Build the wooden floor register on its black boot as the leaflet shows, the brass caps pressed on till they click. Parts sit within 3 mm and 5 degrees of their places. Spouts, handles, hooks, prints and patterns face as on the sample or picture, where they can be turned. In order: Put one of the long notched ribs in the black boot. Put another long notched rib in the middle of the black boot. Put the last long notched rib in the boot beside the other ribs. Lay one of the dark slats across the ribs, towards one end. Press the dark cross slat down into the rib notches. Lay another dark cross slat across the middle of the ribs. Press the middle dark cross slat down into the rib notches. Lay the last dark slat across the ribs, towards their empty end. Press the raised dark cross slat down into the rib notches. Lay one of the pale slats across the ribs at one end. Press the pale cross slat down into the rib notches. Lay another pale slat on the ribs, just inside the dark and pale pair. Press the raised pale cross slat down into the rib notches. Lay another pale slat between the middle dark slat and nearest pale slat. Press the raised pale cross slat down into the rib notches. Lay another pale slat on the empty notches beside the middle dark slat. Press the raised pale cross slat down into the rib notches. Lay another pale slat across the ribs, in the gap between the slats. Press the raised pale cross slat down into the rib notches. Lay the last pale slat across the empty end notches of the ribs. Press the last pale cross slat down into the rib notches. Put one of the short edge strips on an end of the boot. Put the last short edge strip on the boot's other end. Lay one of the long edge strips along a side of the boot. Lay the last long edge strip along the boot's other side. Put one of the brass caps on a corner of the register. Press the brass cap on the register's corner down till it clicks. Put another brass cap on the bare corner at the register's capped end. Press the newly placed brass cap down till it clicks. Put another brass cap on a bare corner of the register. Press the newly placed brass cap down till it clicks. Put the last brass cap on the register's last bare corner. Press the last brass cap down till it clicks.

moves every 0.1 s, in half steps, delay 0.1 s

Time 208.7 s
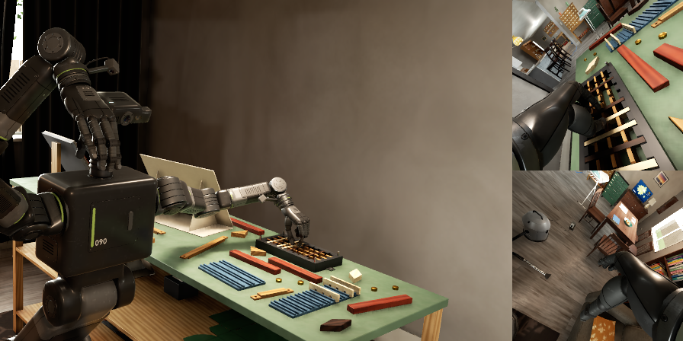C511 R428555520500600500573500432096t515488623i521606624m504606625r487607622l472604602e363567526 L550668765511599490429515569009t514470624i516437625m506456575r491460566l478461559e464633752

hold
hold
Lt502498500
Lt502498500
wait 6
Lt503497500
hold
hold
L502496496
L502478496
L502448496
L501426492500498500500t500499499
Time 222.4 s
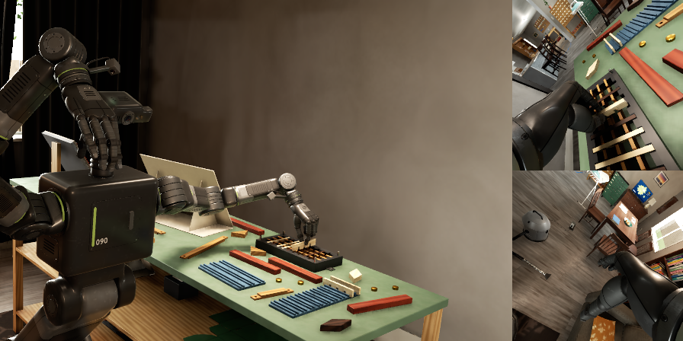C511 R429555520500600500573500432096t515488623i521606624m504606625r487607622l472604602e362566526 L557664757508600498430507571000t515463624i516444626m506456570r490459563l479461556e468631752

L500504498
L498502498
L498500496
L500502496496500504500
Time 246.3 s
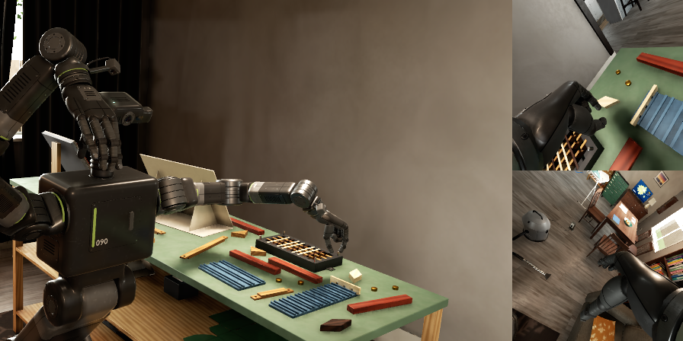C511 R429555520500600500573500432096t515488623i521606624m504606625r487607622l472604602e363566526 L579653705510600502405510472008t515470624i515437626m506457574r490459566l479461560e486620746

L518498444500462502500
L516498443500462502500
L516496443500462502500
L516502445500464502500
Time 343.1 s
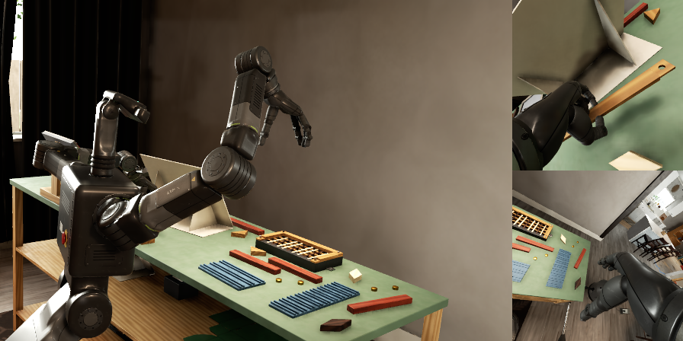C511 R521555623500600500591500542096t515488623i521606624m504606625r487607622l472604602e491567564 L407657815497600497431496428010t518471606i518436608m507455563r490458556l478458551e327601756

L605478447495502506500
L607484448496502504500
L609490448496502504500
L606492450
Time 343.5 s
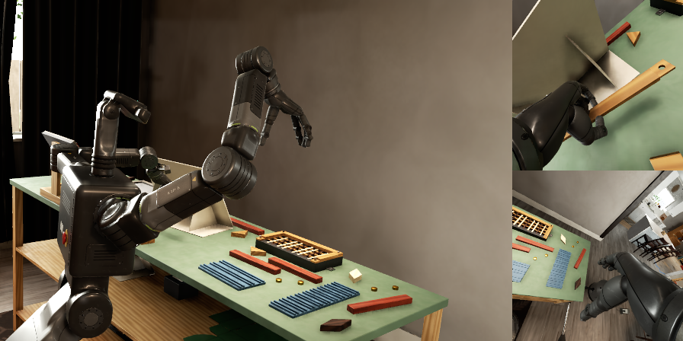C511 R522555623500600500591500542096t515488623i521606624m504606625r487607622l472604602e491566564 L428654805493600494431491429010t518471606i518436608m507455563r490457556l478458551e340605765

L608494450498500502500
L608496452
L608500452
L608500452
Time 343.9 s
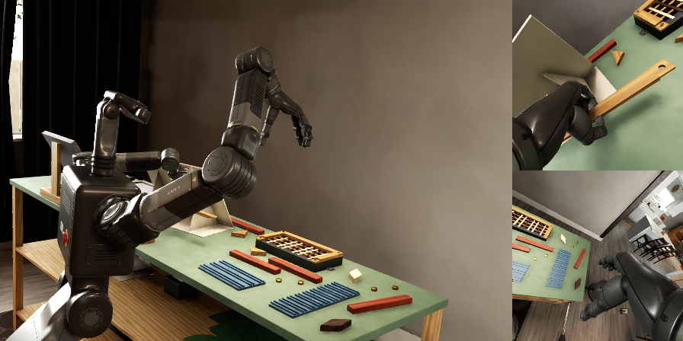C511 R522555623500600500591500542096t515488623i521606624m504606625r487607622l472604602e491566564 L451654795493599493431490429010t518471606i518436608m507455563r490457556l478458551e359613773

L606500452e609528518
L606502452e605518512
L606502452502498498500e608516504
L606502452
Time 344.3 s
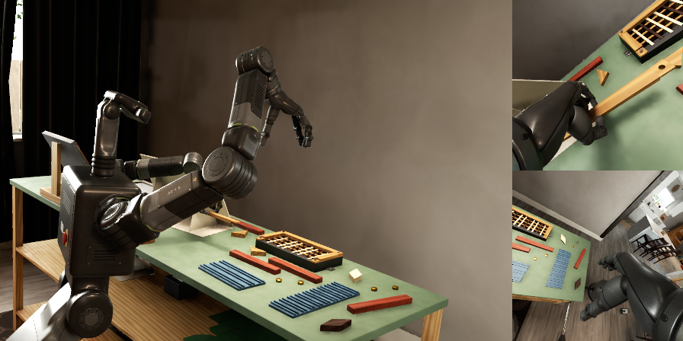C511 R522555623500600500591500542096t515488623i521606624m504606625r487607622l472604602e491567564 L473655785493599493431490428010t518471606i518436608m507455563r490457556l478458551e381617776

L604502451502500496500
L606502452
L604502451504500496500
L604500451505500494500
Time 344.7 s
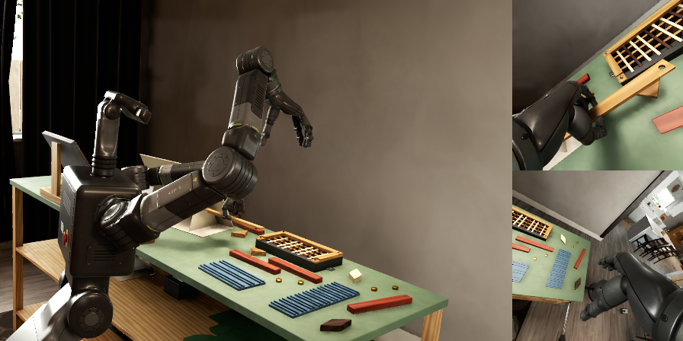C511 R522555623500600500591500542096t515488623i521606624m504606625r487607622l472604602e491567564 L494656776494600495431492428010t518471606i518436608m507455563r490457556l478458551e403621772

L604500449505502494500
L602500449505502494500
L603502447505504494500e594494450
L601504447e591490444
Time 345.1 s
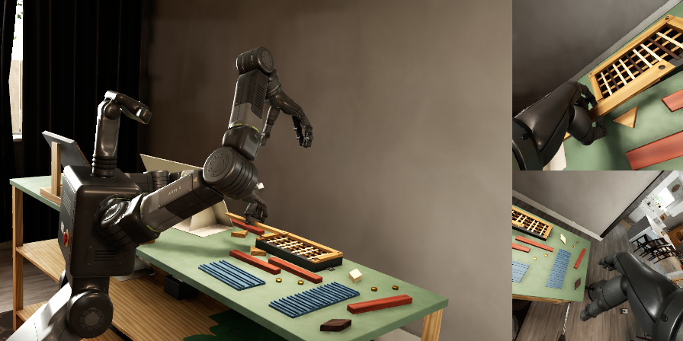C511 R522555623500600500591500542096t515488623i521606624m504606625r487607622l472604602e491567564 L513656767497600497430496429010t518471606i518436608m507455563r490457556l478458551e418622766

L599506447502504496500
L593514446504506496500
L578522454505506494500
L558530464502506496500
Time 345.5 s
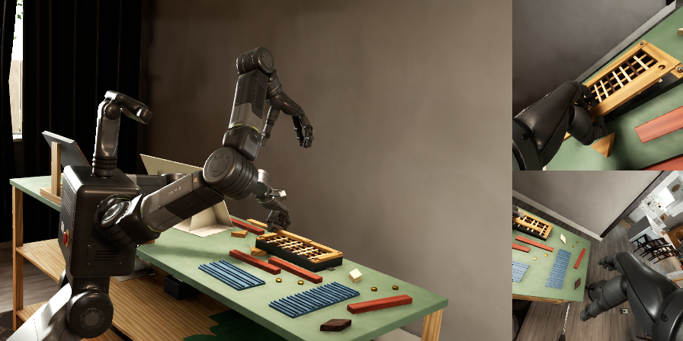C511 R522555623500600500591500542096t515488623i521606624m504606625r487607622l472604602e491566564 L536659755499600500427499432010t518471606i518436608m507455563r490457556l478458551e440620750

L535532480
L515526492
L502516498
L500506500
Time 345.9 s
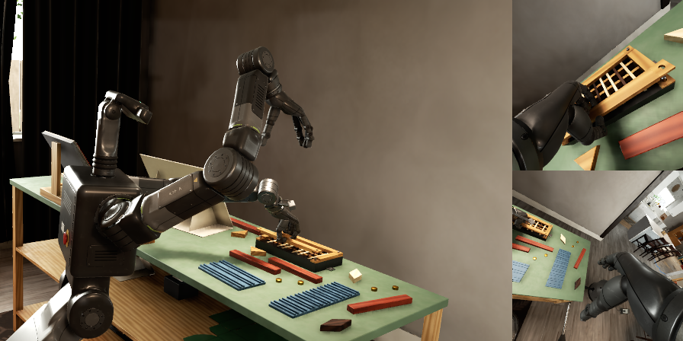C511 R522555623500600500591500542096t515488623i521606624m504606625r487607622l472604602e491566564 L541665752499600500426499433010t518471606i518436608m507455563r490457556l478458551e444623745

L498502500
L498500500t499494497i502510496
hold
hold
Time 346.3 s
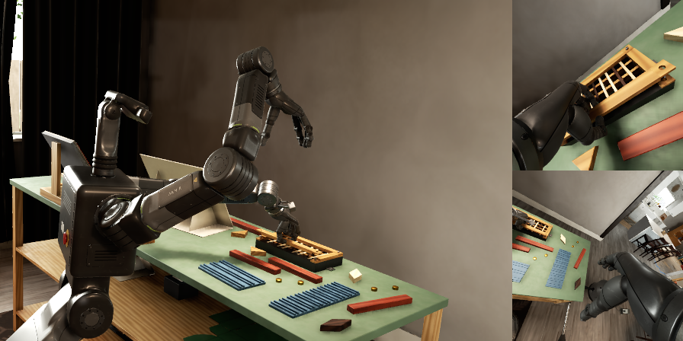C511 R522555623500600500591500542096t515488623i521606624m504606625r487607622l472604602e491566564 L541666752500600500426500433010t518471607i518436608m507455563r490457556l478458551e444623745

hold
hold
L494498501
hold
hold
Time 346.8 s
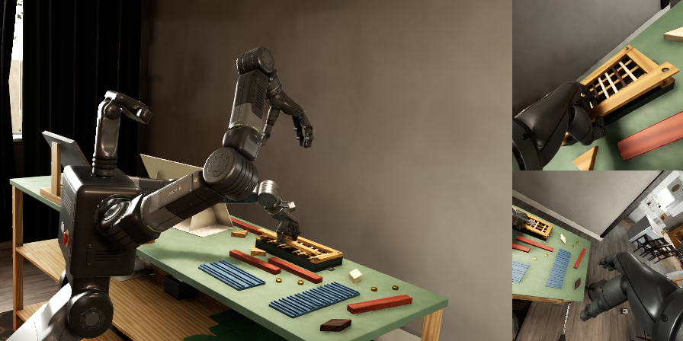C511 R522555623500600500591500542096t515488623i521606624m504606625r487607622l472604602e491567564 L541666752500600500426500433010t517471607i518436608m507455563r490457556l478458551e443623745

hold
L496500500
L496504502502498500500
L494506501
L496506502
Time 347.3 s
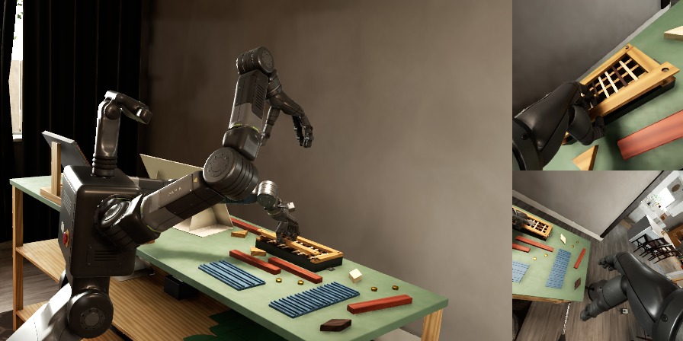C511 R522555623500600500591500542096t515488623i521606624m504606625r487607622l472604602e491567564 L540667752499600501427500432010t517471607i518436608m507455563r490457556l478458551e443624745

L496506502500498498500
L498506502
L498504502
L498504500
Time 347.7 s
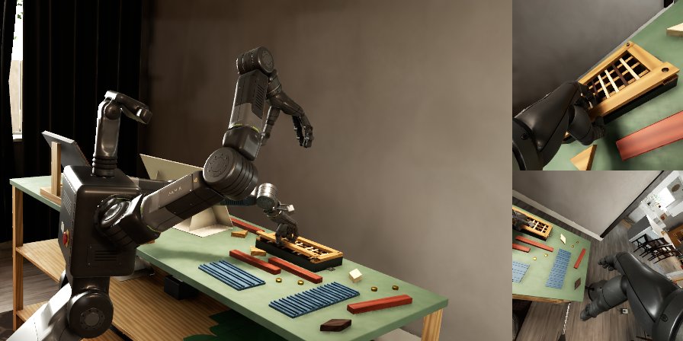C511 R522555623500600500591500542096t515488623i521606624m504606625r487607622l472604602e491566564 L540668753500600501427501431010t517471607i518436608m507455563r490457556l478458551e443625746

L496504500
L496504500
hold
hold
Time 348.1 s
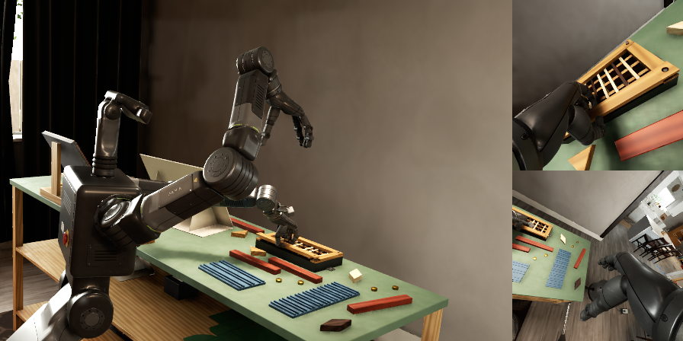C511 R522555623500600500591500542096t515488623i521606624m504606625r487607622l472604602e491566564 L540670752500600501427501431010t517471607i518436608m507455563r490457556l478458551e443625746

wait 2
L500498498500500502500
L502498496
hold
L498496500498500498500
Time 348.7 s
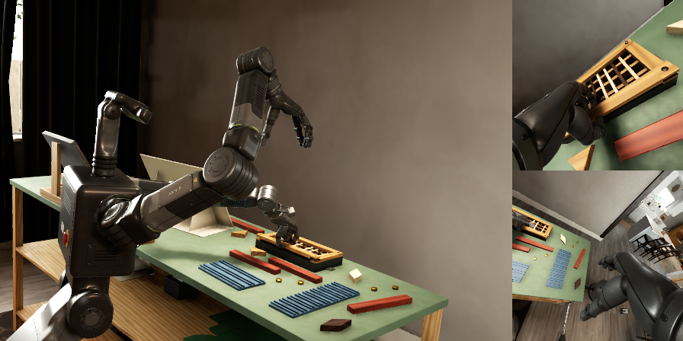C511 R522555623500600500591500542096t515488623i521606624m504606625r487607622l472604602e491567564 L540670752499600501427500431010t517471607i518436608m507455563r490457556l478458551e444625745

L498498500
L498500500498502498500
hold
hold
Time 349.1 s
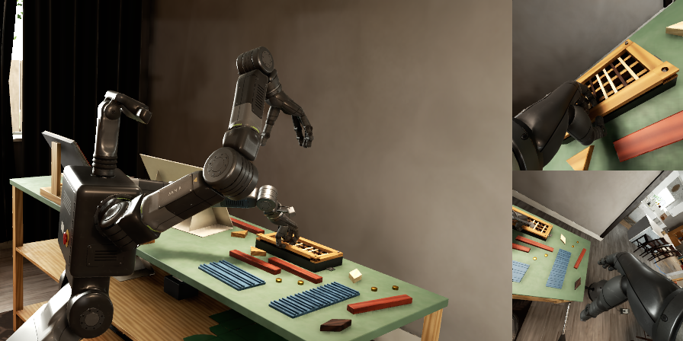C511 R522555623500600500591500542096t515488623i521606624m504606625r487607622l472604602e491566564 L541670752500600500427500432010t517471607i518436608m507455563r490457556l478458551e443625745

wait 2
L496498500
L494498497
L494500497502500500500
hold
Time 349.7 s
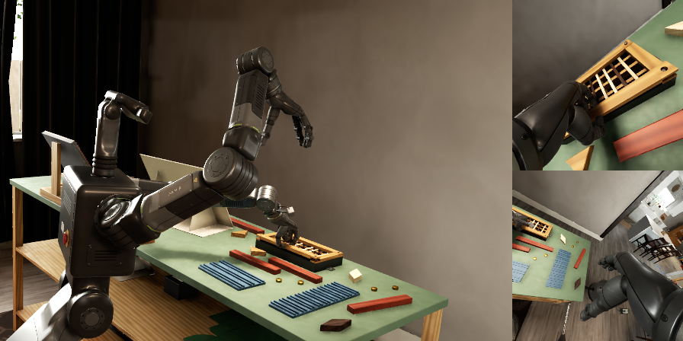C511 R522555623500600500591500542096t515488623i521606624m504606625r487607622l472604602e491566564 L540670752500600500427500432010t517471606i518436609m507455563r490457556l478458551e443626745

L496502498
L498502496
L498504496
L498504496
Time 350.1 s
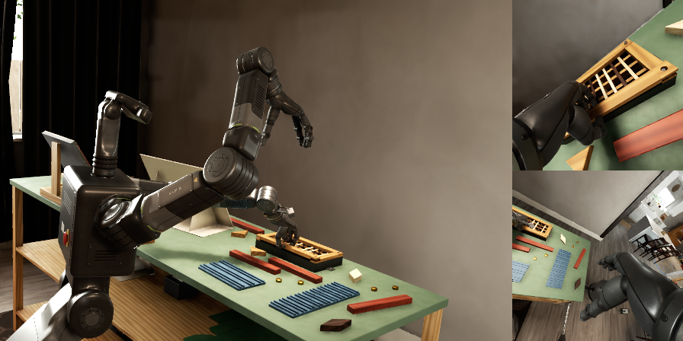C511 R522555623500600500591500542096t515488623i521606624m504606625r487607622l472604602e491566564 L540670752500600501427501432010t517471606i518436609m507455563r490457556l478458551e443626745

L498506498498500498500
hold
L498502500
hold
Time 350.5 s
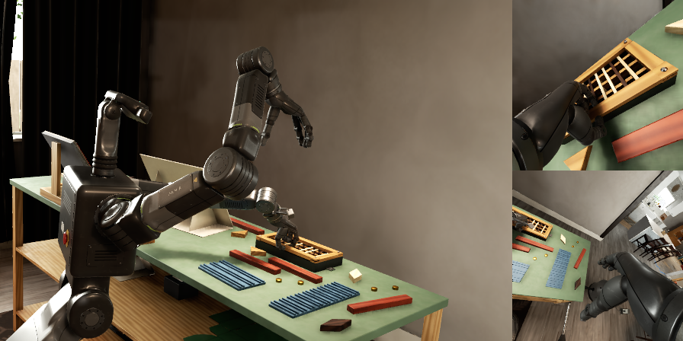C511 R522555623500600500591500542096t515488623i521606624m504606625r487607622l472604602e491567564 L540672752501600500427501432010t517471606i518436609m507455563r490457556l478458551e443626745

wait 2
Lt500497499i500505498
Lt501500500i500501500
Lt500501500i500499500
Lt500502500i500498500
